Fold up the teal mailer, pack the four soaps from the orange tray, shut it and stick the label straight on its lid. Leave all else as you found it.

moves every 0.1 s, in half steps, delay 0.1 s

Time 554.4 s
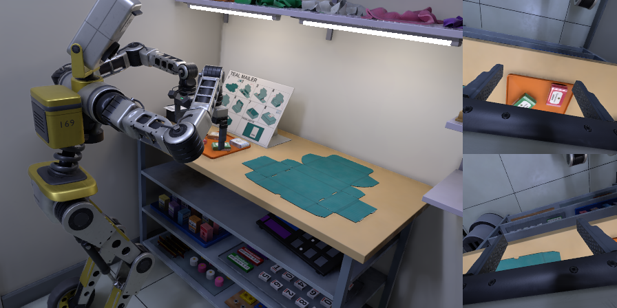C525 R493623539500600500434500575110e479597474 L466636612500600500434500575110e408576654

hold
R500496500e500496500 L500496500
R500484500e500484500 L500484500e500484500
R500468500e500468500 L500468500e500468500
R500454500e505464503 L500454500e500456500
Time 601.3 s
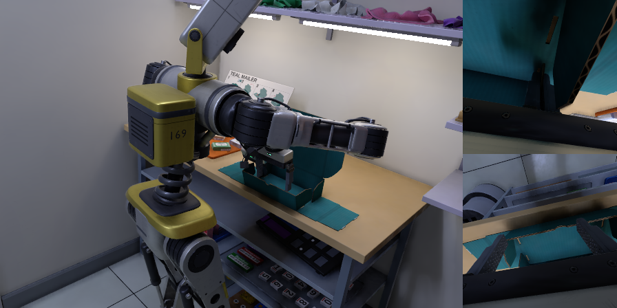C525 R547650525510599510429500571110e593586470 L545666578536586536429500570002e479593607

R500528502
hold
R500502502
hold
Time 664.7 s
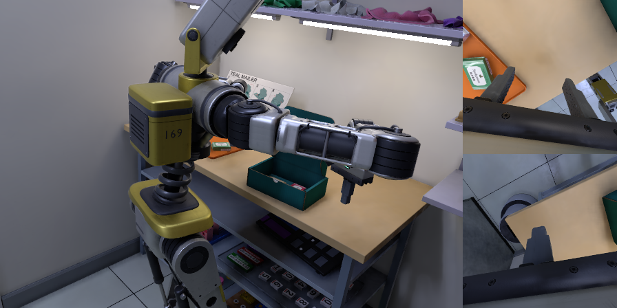C525 R594640487500600500446500584000e584572417 L514647606500600500491500400076e444587615

L466510602500476500500
L466510602500476500500
L467510598502476500500
L471508583502480500500
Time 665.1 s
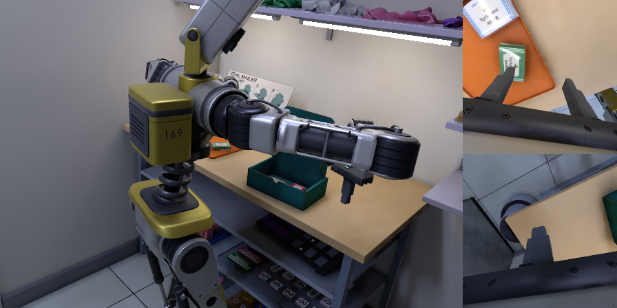C525 R594640487500600500446500584000e584572417 L507649628500600499508499400076e437585614

L478506562500484500500
L489504534
hold
L500500500
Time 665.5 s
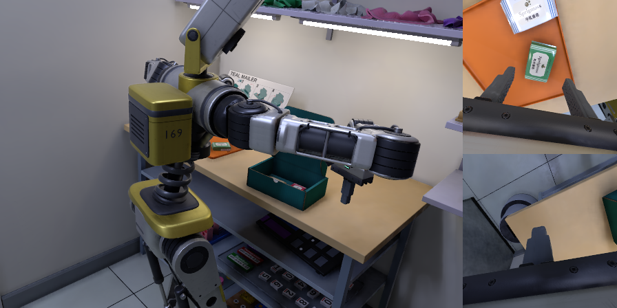C525 R594640487500600500446500584000e584572417 L503650639500600499518499402076e436584614

hold
L500504500
L502520500
L502540500
L500554500
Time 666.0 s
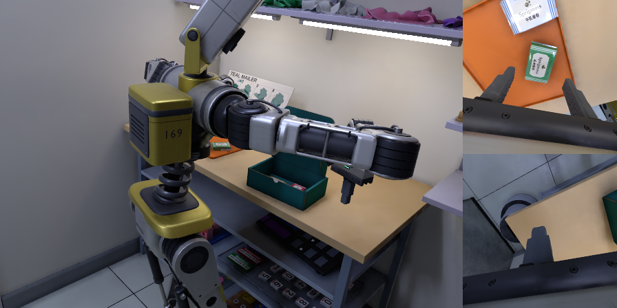C525 R594640487500600500446500584000e584572417 L503652639500600500518500402076e436585614

L500558500502502500500
L500554500
L500542500500500500500e512508502
L500524500
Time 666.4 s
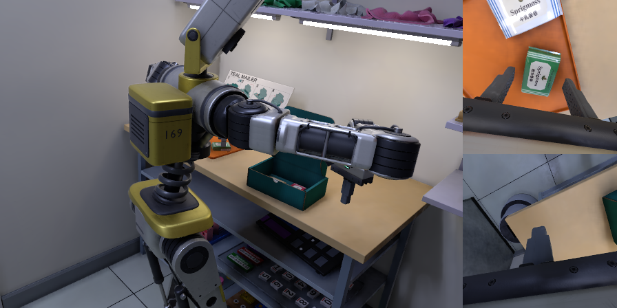C525 R594640487500600500446500584000e584572417 L503663639500600500517500401076e438588614

hold
hold
L500500500500500500494
hold
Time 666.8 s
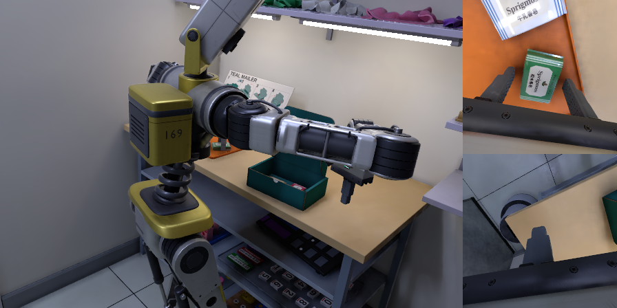C525 R594640487500600500446500584000e584573417 L503667639500600500517500401076e439589614

L500500500500500500494
hold
L500498500500500500494
hold
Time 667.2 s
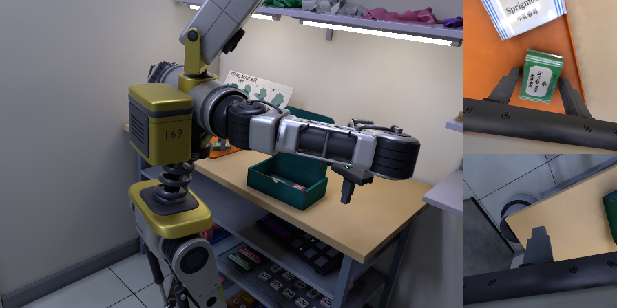C525 R594640487500600500446500584000e584573417 L503667639500600500517500401064e439589614

L500500500500500500494
hold
L500500500500500500494
hold
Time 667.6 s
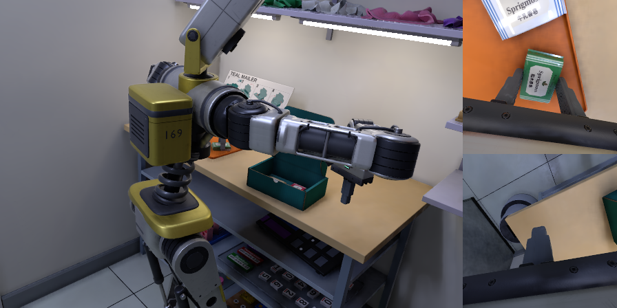C525 R594640487500600500446500584000e584573417 L503667639500600500517500401052e439589614

L500500500500500500494
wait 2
L500476500
L501450496
L507430481500506500500
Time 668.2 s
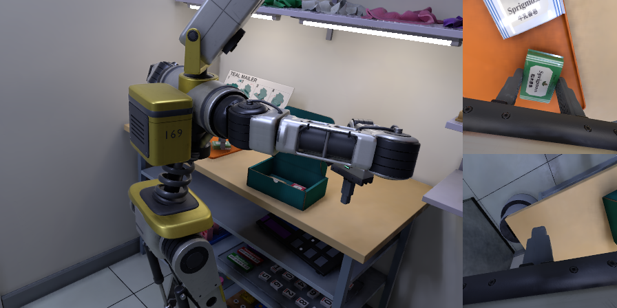C525 R594640487500600500446500584000e584573417 L503663639500600500517500401051e439588614

L514430458500510500500
L524448430500516500500
L530472411500520500500
L535486402500522500500
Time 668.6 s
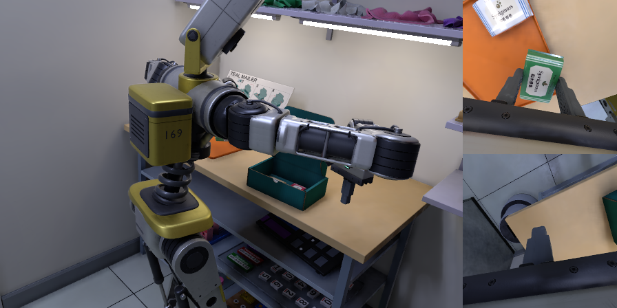C525 R594640487500600500446500584000e584573417 L507651628500600500508500400051e437584614

L535488402498522500500
L533486402498524500500
L533486402500524500500
L533486402500522500500
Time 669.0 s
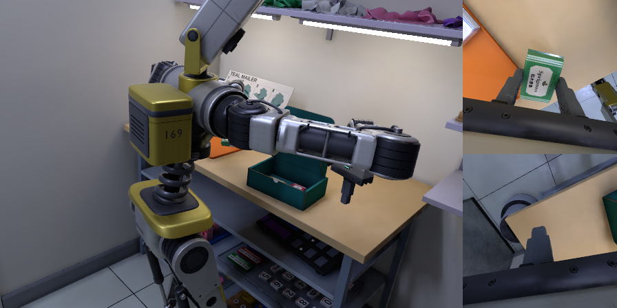C525 R594640487500600500446500584000e584573417 L514648607500600500491500400051e441587615

L533488402498522500500e557516504
L535486402498522500500e567514503
L534486400500522500500
L535486402500522500500
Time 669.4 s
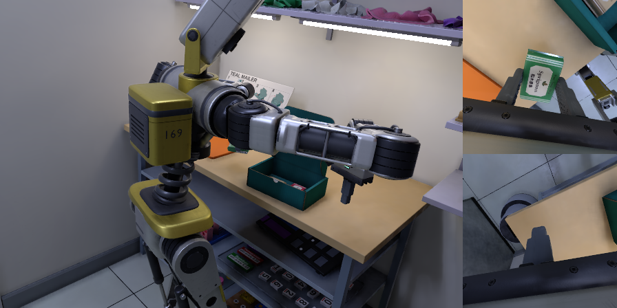C525 R594640487500600500446500584000e584572417 L521645586500600500475500403051e453590616

L535488404500524500500
L541490407500524500500
L550492410498522500500
L561494417498522500500
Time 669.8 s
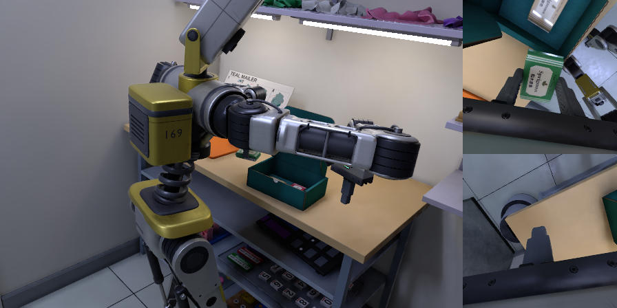C525 R594640487500600500446500584000e584572417 L530643566500600501459501409051e472595613

L569498428500524500500
L579504461500526500500
L582510496500526498500
L570512524500520498500
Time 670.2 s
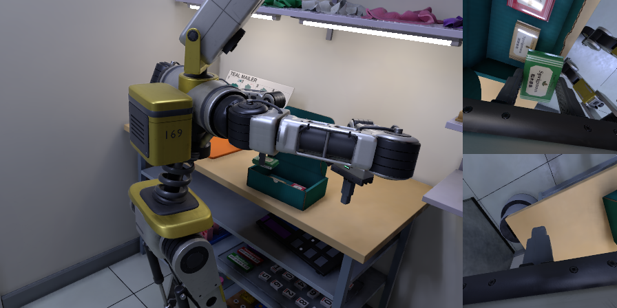C525 R594640487500600500446500584000e584572417 L545643554499600500443500418051e492597605

L549510535500514498500
L526504527500508498500
hold
L500498502500500500500
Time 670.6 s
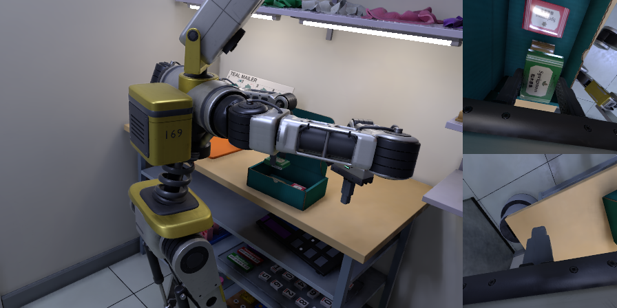C525 R594640487500600500446500584000e584572417 L554645560500600500436500423051e496596603

hold
L500504500
L500522498
L500542498
L500558500
